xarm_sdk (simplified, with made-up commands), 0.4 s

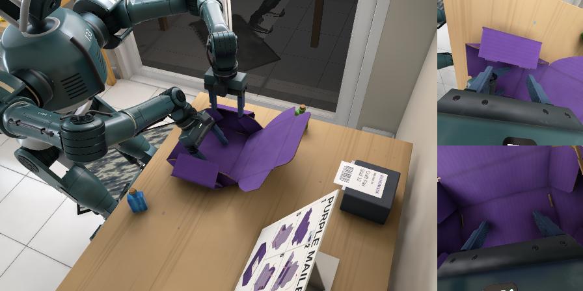R 508 -6 18, 56 -2 -83, -4 -100 0, 95. L 515 85 115, 0 -8 -100, 100 -2 1, 72. Base. Camera 854 -636 852, -31 59 -74, 92 38 -9
right.set_servo_cartesian([508.3, -6.0, 18.2, 179.8, -33.8, -1.9])
right.set_gripper_position(731)
left.set_servo_cartesian([514.6, 85.4, 114.8, 179.7, 4.3, 88.9])
left.set_gripper_position(555)
base.move(0.0, 0.0, 0.0)

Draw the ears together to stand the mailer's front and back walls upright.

right.set_servo_cartesian([508.4, -7.0, 11.1, 178.9, -33.1, -1.6])
right.set_gripper_position(736)
left.set_servo_cartesian([513.4, 92.3, 96.3, 179.7, 3.3, 87.7])
left.set_gripper_position(648)
